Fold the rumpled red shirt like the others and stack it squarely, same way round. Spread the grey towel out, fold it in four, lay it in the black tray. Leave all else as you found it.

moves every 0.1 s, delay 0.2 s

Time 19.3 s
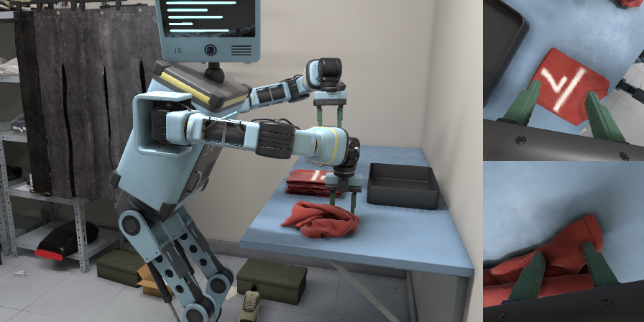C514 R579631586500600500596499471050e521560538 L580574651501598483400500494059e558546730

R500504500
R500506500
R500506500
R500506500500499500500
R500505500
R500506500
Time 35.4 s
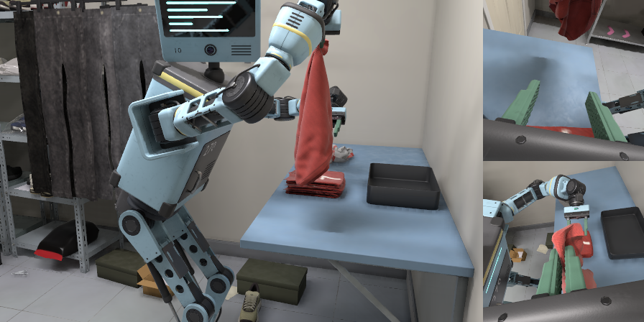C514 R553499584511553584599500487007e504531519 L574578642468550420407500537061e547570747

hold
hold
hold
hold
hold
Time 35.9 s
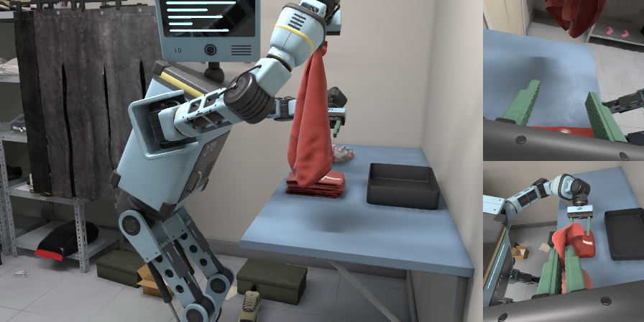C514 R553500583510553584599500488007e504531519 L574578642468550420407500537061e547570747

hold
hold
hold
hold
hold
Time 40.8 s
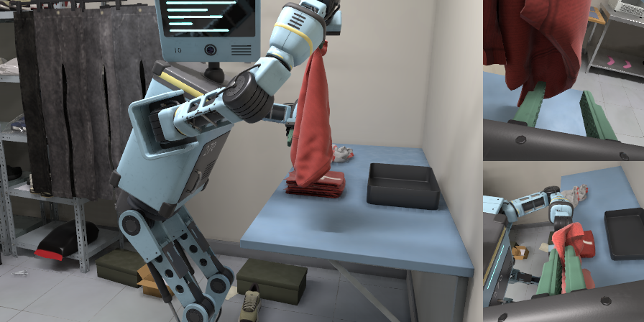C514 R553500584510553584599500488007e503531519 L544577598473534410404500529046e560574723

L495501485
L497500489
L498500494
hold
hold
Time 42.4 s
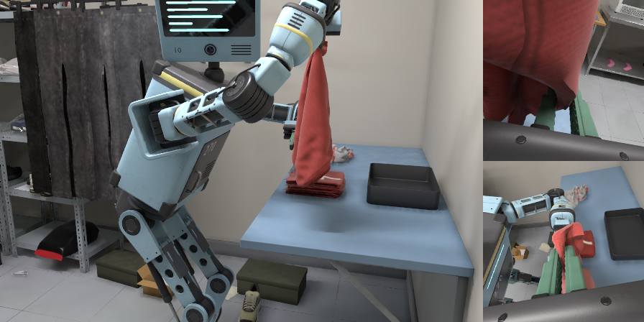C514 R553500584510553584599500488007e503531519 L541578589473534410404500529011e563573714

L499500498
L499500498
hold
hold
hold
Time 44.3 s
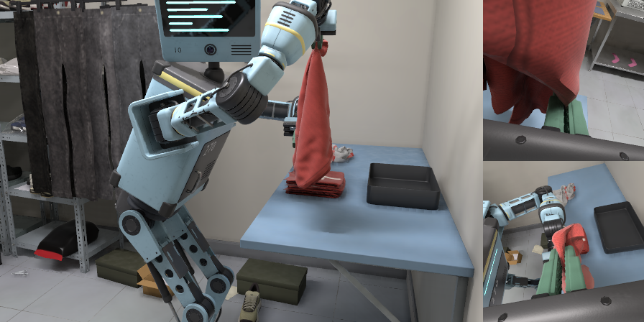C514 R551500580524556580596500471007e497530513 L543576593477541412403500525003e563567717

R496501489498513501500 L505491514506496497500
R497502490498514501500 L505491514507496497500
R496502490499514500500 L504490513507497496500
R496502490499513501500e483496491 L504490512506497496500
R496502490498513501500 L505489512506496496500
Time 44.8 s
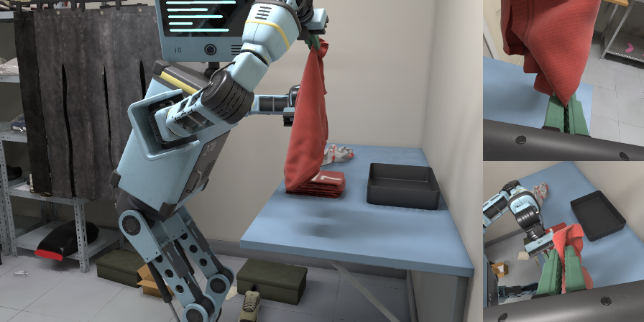C514 R549501574542559569585500448007e488530507 L545571600486552416402504519003e563558721

R497502491498513501500 L505489513506497495500e497479506
R496503491498513501500 L504488512506497495500e498481505
R496503491499513501500 L504488512506497495500e497481503
R497503491499513501500 L504488511506497495500e497482503
R496502492499512501500 L505486511505497494500e497484502
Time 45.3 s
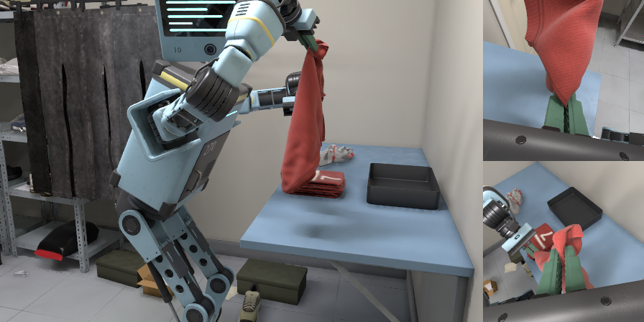C514 R548503569556562554569500428007e481528504 L547565607496562422401510513003e561549724

R497505492498512502500 L505488511505497494500e497485501
R497503493498512502500 L504486510506497493500e497483500
R496502493499513502500 L504484510506497493500
R496505493499513502500 L505484509506497493500
R497506492499513502500 L506484509506497492500
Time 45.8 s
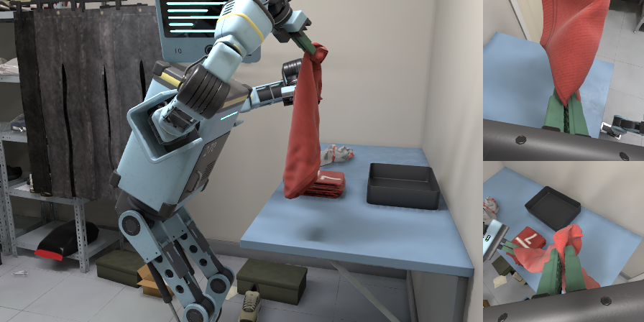C514 R546505565565565538551500414006e476525503 L550557613508570429403521509003e560539725

R497506493499513502500 L506483509506497491500
R496506493499513501500 L506482510506497492500
R496506493500513501500 L506480510506496491500
R497507494500513502500 L506479509507496490500
R497508494500513502500 L507479508507496490500
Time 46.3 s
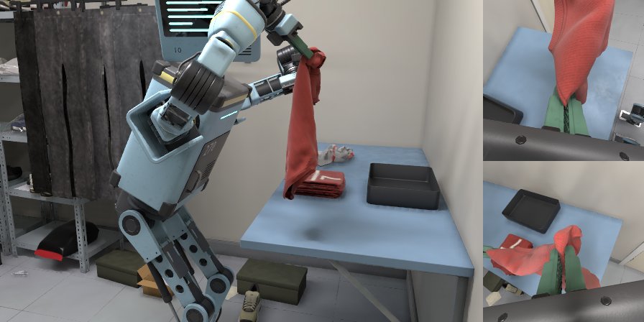C514 R544508561571568520528500404006e474523503 L553548618523575438406534507003e557530724

R497508494500514501500e495494501 L507479508507496491500e492477495
R496509494499514501500 L507478508507496490500
R496509494499514501500 L507476508507496489500
R496509495500514501500 L508475508508495489500
R497509495500514501500 L508475507508495489500
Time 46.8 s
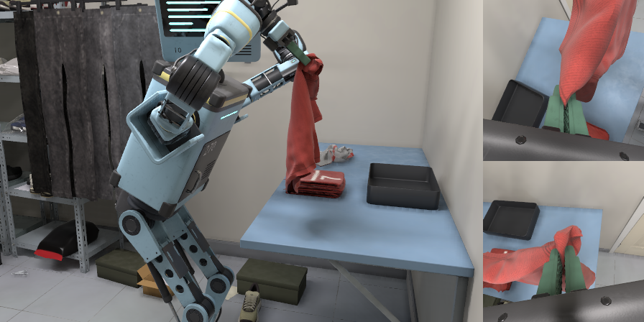C514 R542513558572570501502500400006e472520503 L557536623541576450414551506003e553518720

R497510495500514501500 L508475507507496488500
R497510496500513501500 L507475507507496489500
R497508497500511500500 L505479506506496491500
R498505497500508500500 L504485504504497493500
R499503499500504500500 L503492502
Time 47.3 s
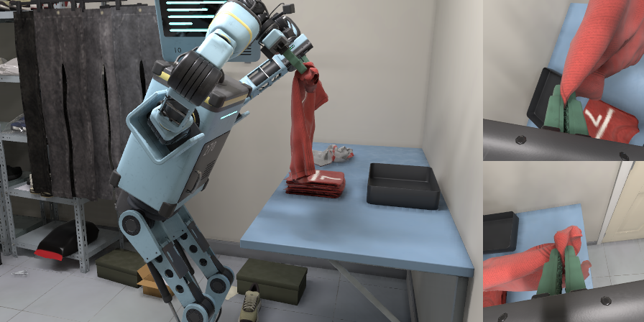C514 R540518555569571484477500403006e473518505 L561522627560572465425566508003e548508715

R500501500 L501497500
L500499500500500499500
hold
hold
hold
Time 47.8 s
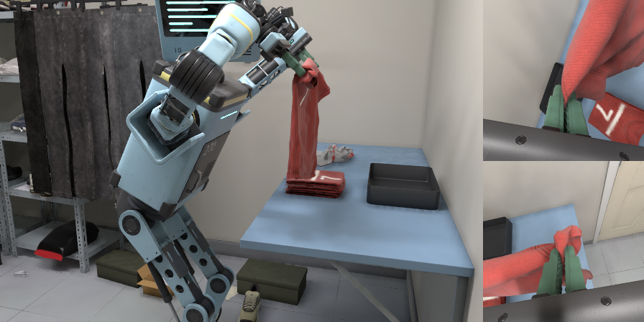C514 R540519555568571480472500404006e474518505 L562519628565569468429570508003e548506715

hold
hold
hold
hold
hold
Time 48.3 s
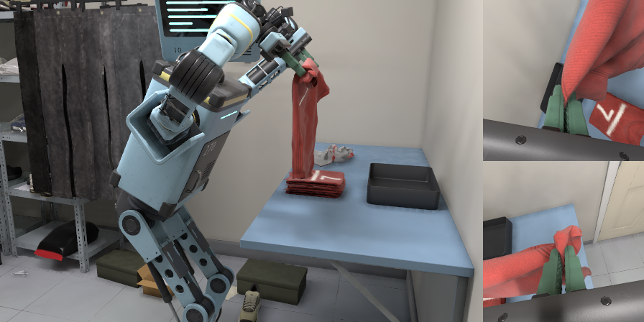C514 R540519555568571480472500404006e474518505 L562519628565569468429570508003e548506715

hold
hold
hold
hold
hold
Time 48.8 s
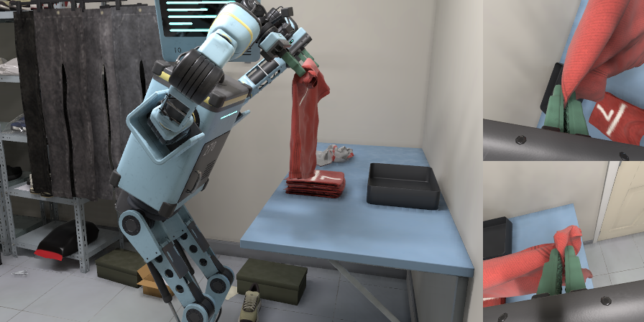C514 R540519555568571480472500404006e474518505 L562519628564569468429570508003e548506715

hold
hold
hold
hold
hold
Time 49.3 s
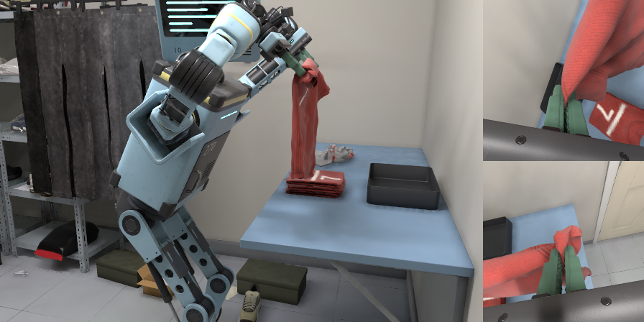C514 R540519555568571480472500404006e474518505 L562519628564569468429570508003e548506715

hold
hold
hold
R493502500501501501500 L493502500501500501500e497496501
R485504500501501502500 L485504501501501502500
R476506501501500504500e487500495 L477506502501501504500
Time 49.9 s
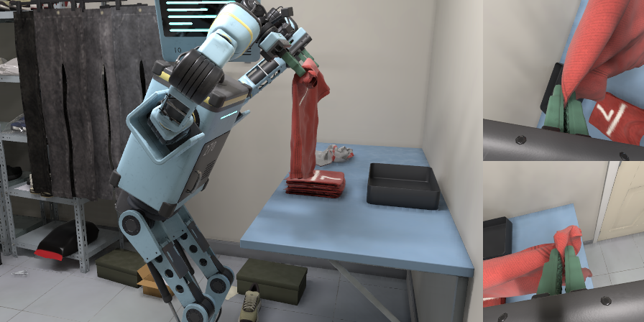C514 R539520555567571480471500404006e473518505 L561520628564570468429569509003e547506715

R472509501502500505500e485500495 L472509502501501505500
R471511501502500505500 L471512502502501505500
R473513501501500505500 L474513502502501505500
R477515501501501506500 L477515502502501506500
R480516502502501506500 L480517503502501506500
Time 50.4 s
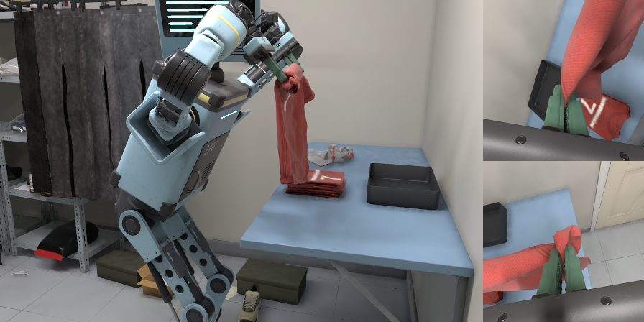C514 R525525555562577482472500404006e466519502 L547525629558575469423563512003e546504714

R483518503502500506500 L483518503502501506500
R485519503502500507500 L485519503502501506500
R487523503502500507500 L487523503502501507500e503505502
R488526503502500507500 L489526504502501507500
R490527503502500507500 L491527503502501507500
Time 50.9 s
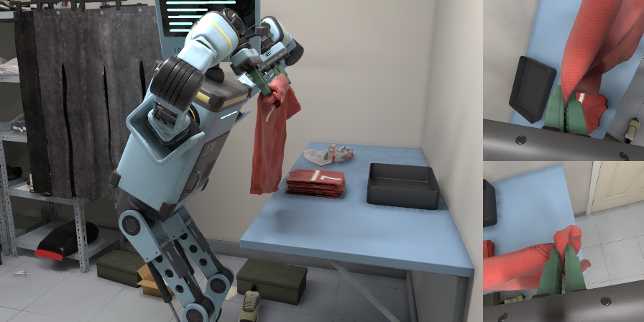C514 R516535557552584484471500404006e464522500 L537535630548583471417554515003e547505713

R494526502502500506500e496507496 L493527502502502507500
R500525500502500506500 L500525500501501506500
R505522498502500505500 L506522498501501504500
R513521496501500504500 L513520497501501504500
R518520495501500504500 L518518495501501504500
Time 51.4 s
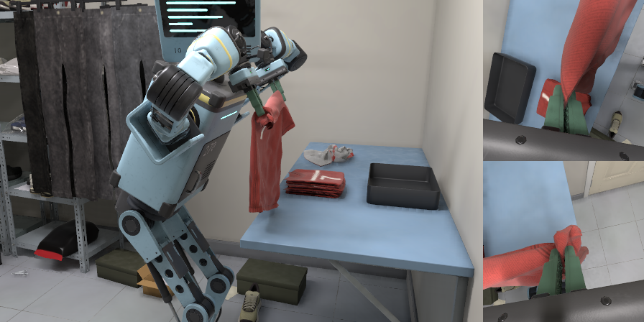C514 R514549557542590488471500404006e463527498 L536549631538588472412544518003e552511713

R522518494501500504500 L522518494501500503500
R523517493501500503500 L524517493501500503500
R522518493500500503500 L523517493501501503500e507514501
R521518493500500503500 L521517494501501503500
R519518494501500503500 L519517495501501503500
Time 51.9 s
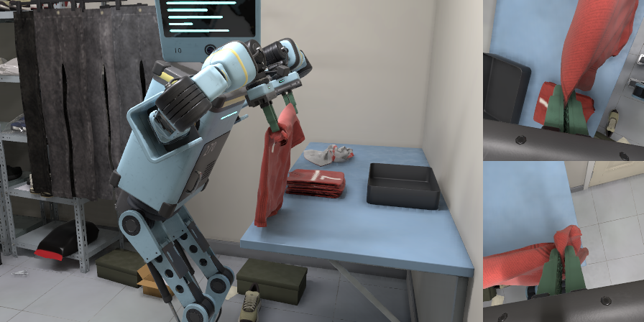C514 R525559554536593489471500404006e468533497 L547559627531591474409537521003e557521713

R519518494501501503500 L519517495500500503500
R519517494501501503500 L519517494500500503500
R519517494501500503500 L519517494501501503500
R519517494501500503500 L519517494501501503500
R519517494500500503500e510504503 L519517494501500503500
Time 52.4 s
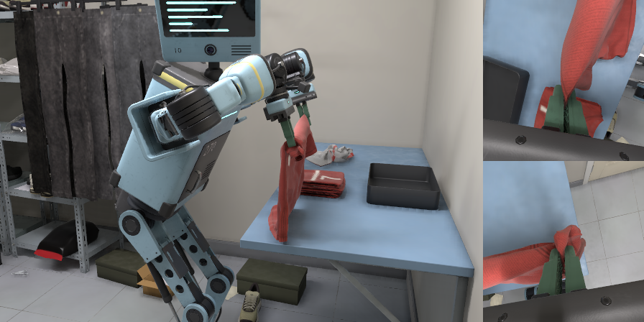C514 R536569551530595491471500404006e474538497 L558569624525593475408531522003e560529712

R519517494500500503500e509505502 L519517495501500503500
R518517494501500503500e508505502 L519517495501501503500
R518518495501500503500e511508503 L519517495501501503500
R518518494501500503500e511506504 L518517494501501503500
R518519494501500503500e511506503 L518518494501501504500
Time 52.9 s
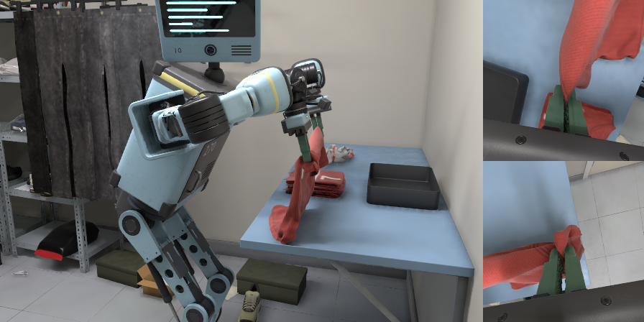C514 R546578547524597493471500404006e480541499 L568579621519595477406525524003e563536710

R518518495501500503500 L518518495501500504500
R518519495501500503500 L518518495500500503500
R518518494501500503500 L518518495500501503500
R517519494500500504500 L518519495501501503500e503509491
R516518495500500504500 L517518495501500503500e502506492
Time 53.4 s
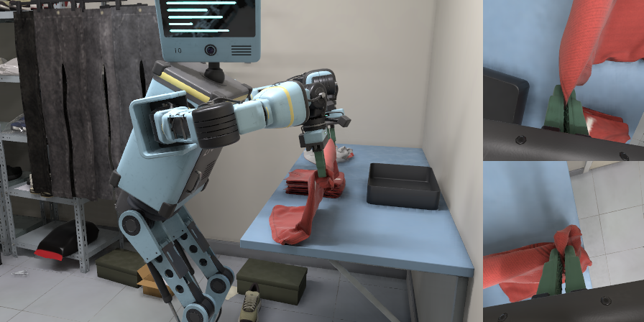C514 R556589545518598495471500404006e486545501 L578589618512597478405518526003e565543707

R513515496 L514515496501500503500
R510509497501500501500 L510510497
R504507498 L504507499
L501501500500500500500
hold
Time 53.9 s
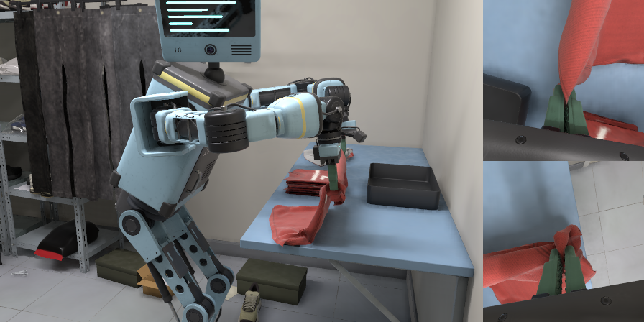C514 R563596543513599496471500404006e491548504 L585596616508598480404514526003e566546703

hold
hold
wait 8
B506500500
B520500500
B535500500
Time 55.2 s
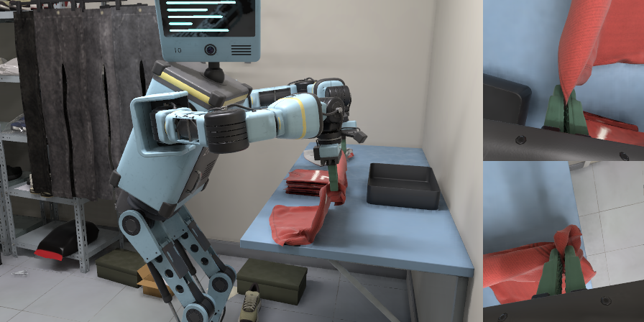C514 R563596543513599496471500404006e491548504 L585596616508598480404514526003e567546703

B543500500
B540500500
B528500500
hold
hold
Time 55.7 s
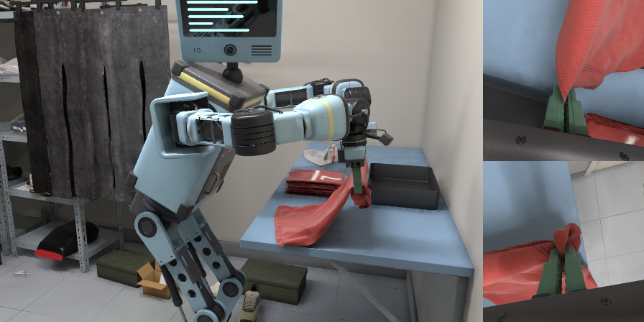C514 R582596537513599497471500404006e510548498 L604597610508598480404513526003e585546697

hold
hold
hold
hold
hold
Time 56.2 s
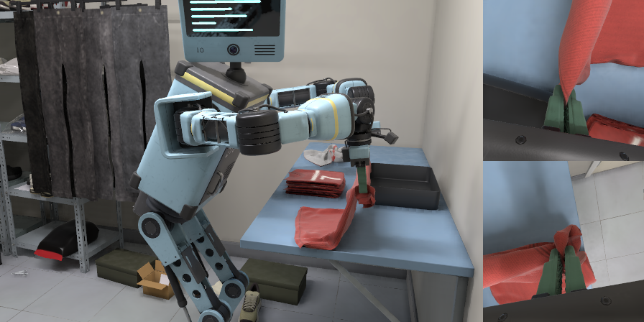C514 R581596537513599496471500404006e509548498 L603596610508598480404514526003e585546697

hold
hold
hold
hold
hold
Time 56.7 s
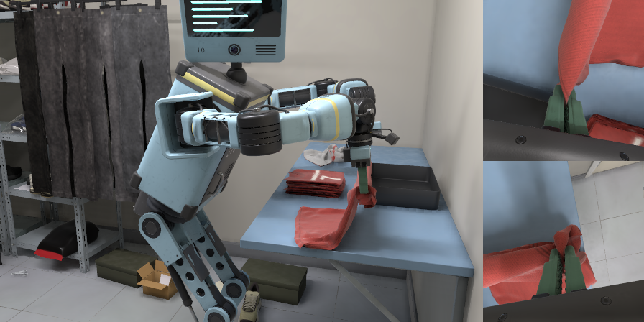C514 R581596537513599496471500404006e510548498 L604596610508598480404513526003e585546697

hold
hold
hold
hold
hold
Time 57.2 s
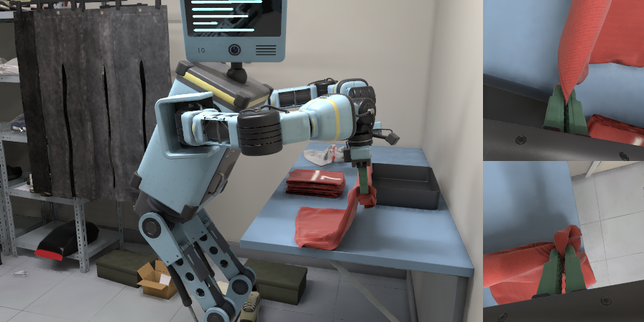C514 R581596537513599496471500404006e510548498 L604596610508598480404513526003e585546697

hold
hold
hold
hold
hold
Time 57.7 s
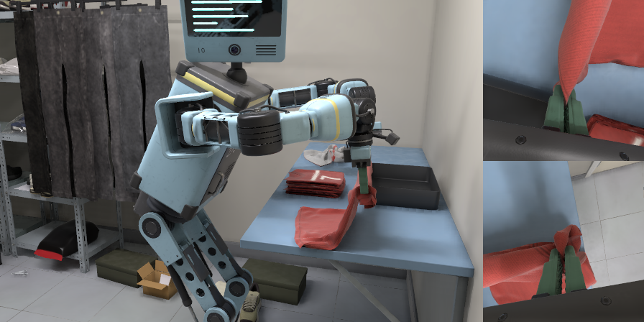C514 R581596537513599496471500404006e510548498 L604596610508598480404513526003e585546697

hold
hold
hold
hold
hold
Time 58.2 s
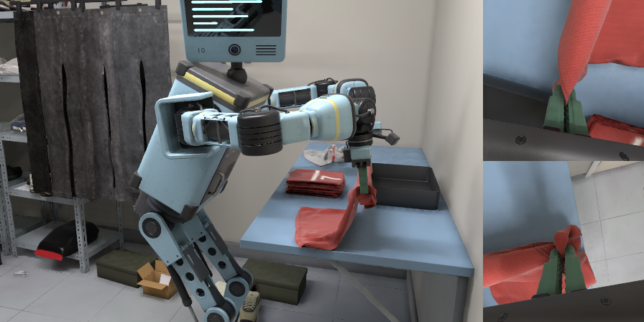C514 R581596537513599496471500404006e510548498 L604596610508598480404513526003e585546697

hold
hold
hold
hold
hold
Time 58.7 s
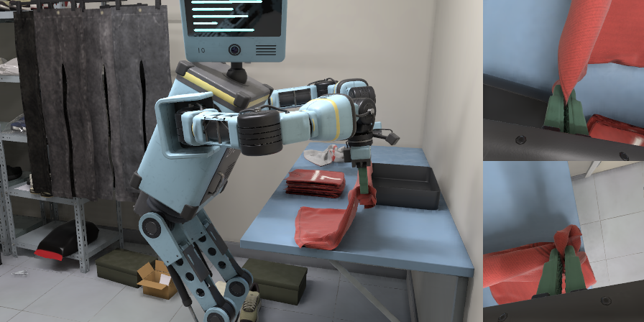C514 R581596537513599496471500404006e510548498 L604596610508598480404513526003e585546697

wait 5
L501501500
R503503499 L503504500500500501500
R506507499 L506507499499500503500
R510512499499500499500 L510511498499501505500
R513515498 L512514498499501505500
R514515497499500499500 L514515498498501505500
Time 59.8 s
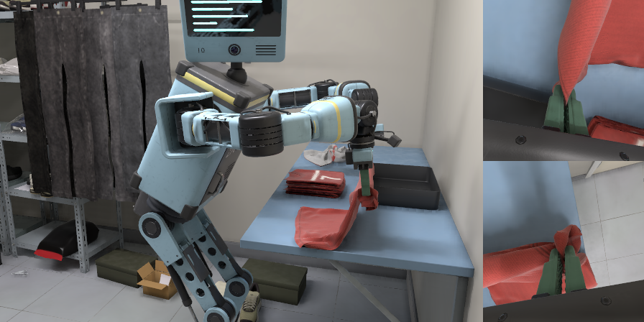C514 R584598536514599496471500404006e511549499 L606599610504598479404510527003e585548696

R514514497500500498500 L515514497498501505500
R515514497500500498500 L515513497498501505500
R515513496 L515513497498501505500
R515513496499500499500 L515513496498501504500
R516513496499500498500 L516513496498501504500
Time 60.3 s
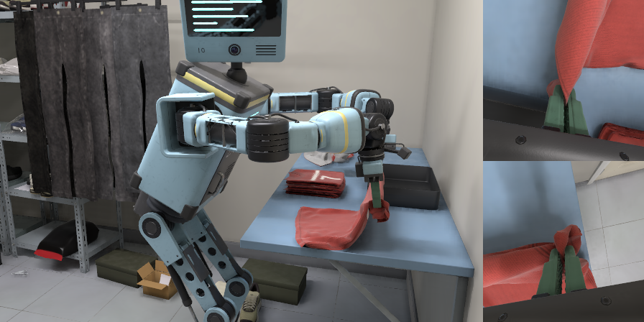C514 R592606535516599496471500404006e515553502 L614606608494597476404501528003e586555692

R516512496 L516511496498500503500
R516512496 L516512497498500503500
R516511496499500499500 L517511497498501503500
R517510496499500498500e509502508 L517511496498501503500
R517510495 L518510495498501503500
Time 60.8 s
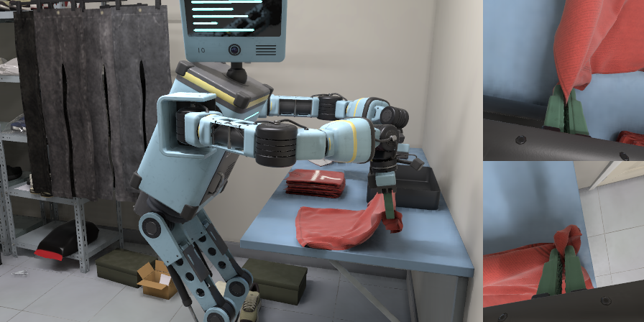C514 R601613533518598495471500404006e521557506 L623613606487595473405496530003e586560684

R517510495 L518510495498501503500
R514508496499500499500 L514508496
R510505497 L510506498499500501500
R505502499
L502501500
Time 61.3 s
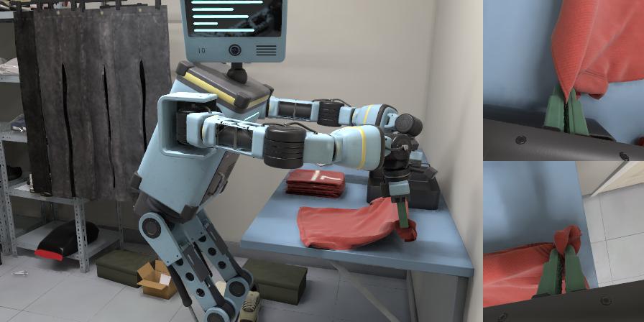C514 R609618530519598494471500404006e525559511 L631618604482594470405492532003e584563673

hold
L500500500
hold
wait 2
R500502500 L500502500501500501500
R500505500 L499505500502500501500
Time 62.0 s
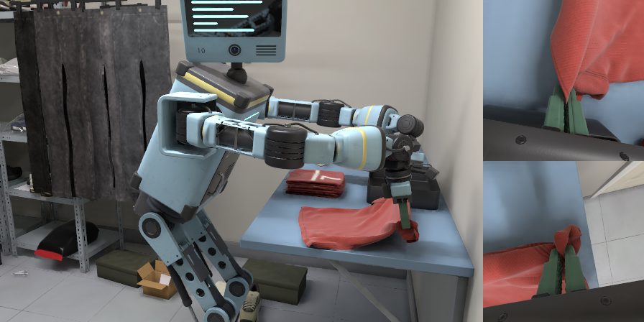C514 R610618530520598494471500404006e526559511 L632618604482594470405492531003e584563672

R499509500 L498509501503501501500
R497512500501500501500 L498511502504501501500
R497513500 L497512501504501501500
R497511500500500501500 L496511500504500501500
R497511501500500502500 L496511501504500501500
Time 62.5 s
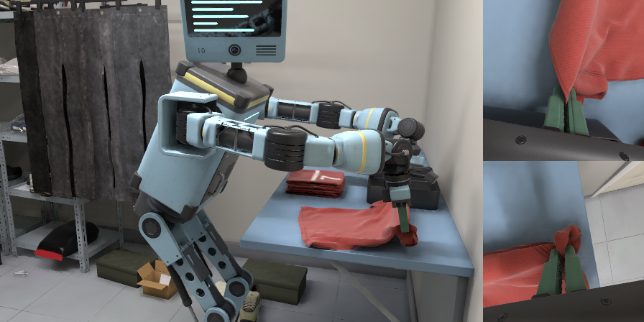C514 R609622531519598495471500404006e525562511 L631622604480595475406489532003e583565668

R496511501501500502500 L496511501503501501500
R496511501501500502500 L496511501503501501500
R495510501500500502500 L496511501
R494510502500500502500 L495511501502500500500
R494510502501500503500 L494510502503500501500e499501500
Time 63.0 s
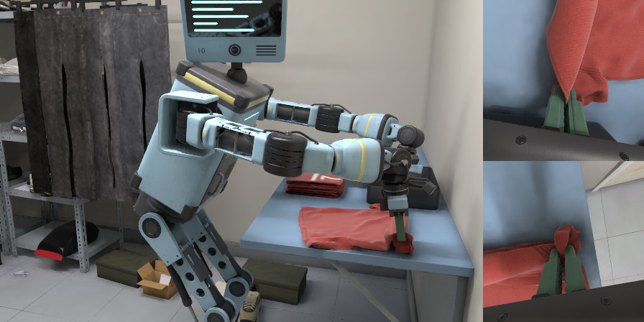C514 R607628531516599496471500404006e525565511 L629628605478596481406485532003e582568665

R494509502501500504500 L493509502
R494509502501500504500 L493509501502500500500
R494508502501500503500 L494509501
R495505501501500502500e500499500 L496505501501500501500
R497504501
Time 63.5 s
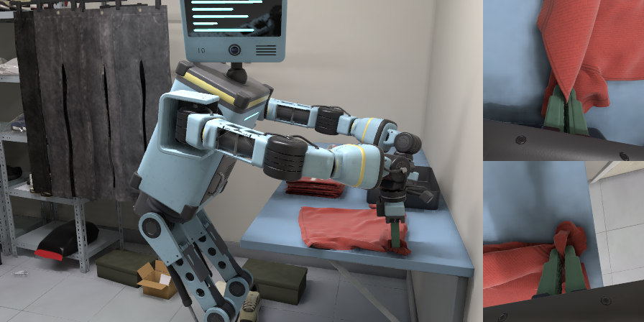C514 R604633532511599497471500404006e526566512 L625633606478596484407484532003e582569666

hold
L500501500
R499503500
hold
hold
hold
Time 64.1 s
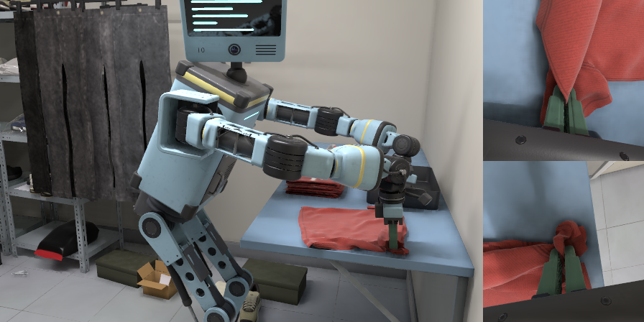C514 R603634532509600498471500404006e525566512 L624635606477596485407483531003e582569666

hold
hold
hold
R500500500500500500500
hold
hold
hold
R500500500
hold
hold
hold
R500500500
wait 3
R500500500500500500506 L500500500500500500514
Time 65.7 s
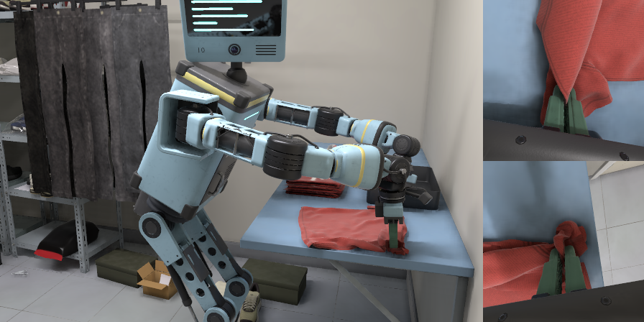C514 R603633532509600498471501404006e525566511 L624635606477596485407483531003e582569666

L500500500500500500509
R500501500500500500497
hold
hold
hold
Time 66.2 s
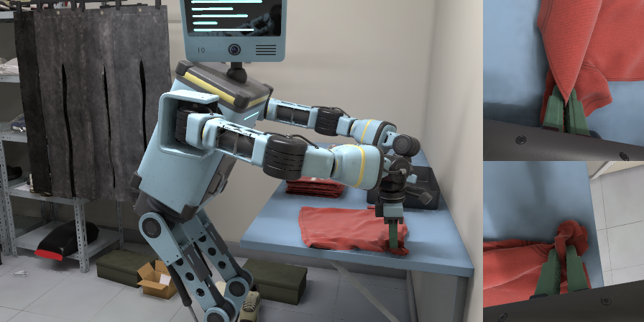C514 R603633532509600498471501404010e525566511 L624635606477596485407483531012e582569666

R500500500500500500514 L500500500500500500512
hold
hold
hold
hold
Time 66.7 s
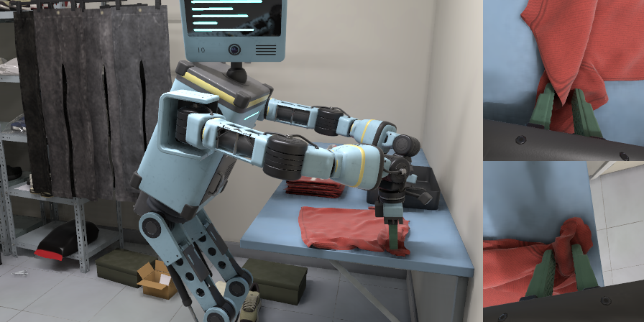C514 R603633532509600498471501404024e525566511 L624635606477596485407483531024e582569666

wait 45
R500500500500500500512 L500501500500500500511
hold
hold
L500500500
hold
hold
hold
hold
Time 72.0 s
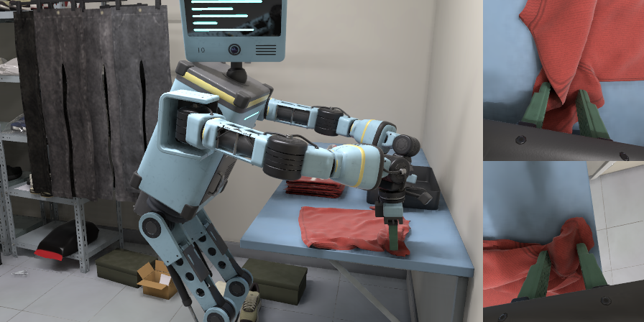C514 R603633532509600498471501404035e525566511 L624635606477596485407483531035e582569666

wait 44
R499495500500500501503 L500492499500499498503
R497487500500500501508 L500481499500498495508
R495475501 L500469499499497492500
R494468502500500501505 L499463499499495491506
R494466502 L498462500499494492500
R493468502500500500505 L497466500500494493505e503477517
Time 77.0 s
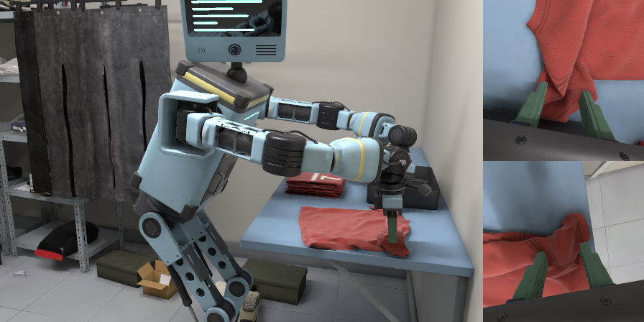C514 R601623533508600498472500404048e524562510 L624623605488598484404493527049e585563676

R492471502 L495470500500494495500e502478513
R491475503500500501505 L494473501501494497505
R491477504e495486496 L493476503501494499500
R490477504500500500505 L492476502501493499505
R488477505 L489476502501492499500
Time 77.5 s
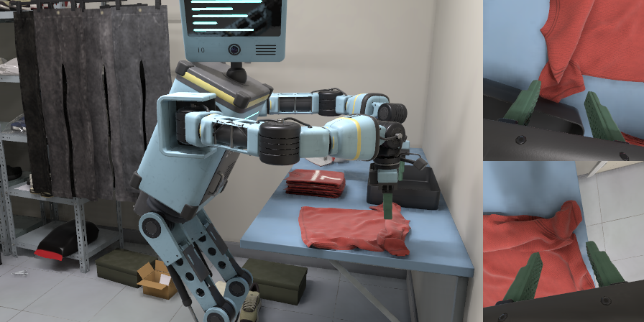C514 R596608534508600498472500404058e521554507 L621607606499599484401501515059e586552683

R487478506500499500505 L488477503501492500505
R486478506 L487477504501491500500
R486478507500498500505 L485478504501491500505
R485479508500498500500 L484479504500490499500
R483479508500498500505 L482479505500489500505e498484509
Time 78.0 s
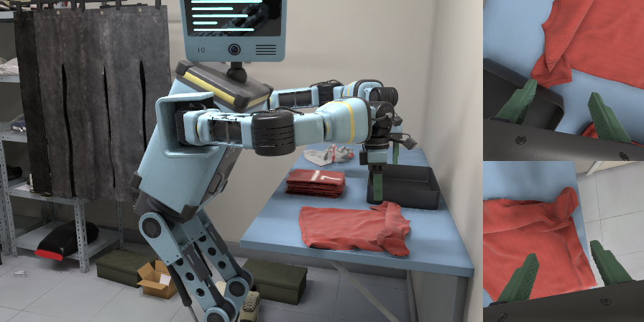C514 R589596538509600497474500403073e517549503 L615594608503599485400503499074e585545687

R482480509500498500500e493489496 L481479506501489500500
R482481509500498500505e491489495 L480480506501488500504
R480481510500497500500e491491495 L478482506500488500500
R479483511500497500505e491492495 L476484507500487501505
R479483512501497500500 L475483508500486501500
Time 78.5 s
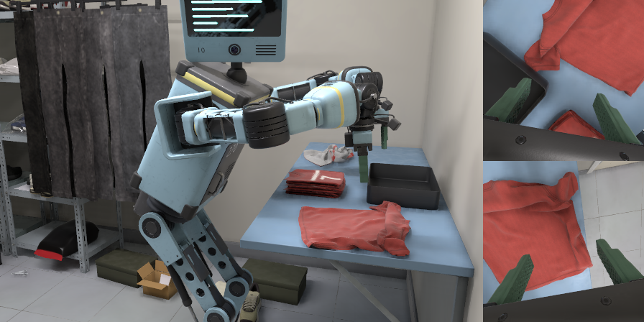C514 R580586542509600497477499403083e513544501 L605584610507599487402504479083e584538691

R478484512500497500505 L474484508500486500505
R476485512500496500500 L473485508500486500500
R475487513500496500504 L472487508500485501505
R475488514500496500500 L470489508500484501500
R474489514501496499505 L469490509500483501505e494485506
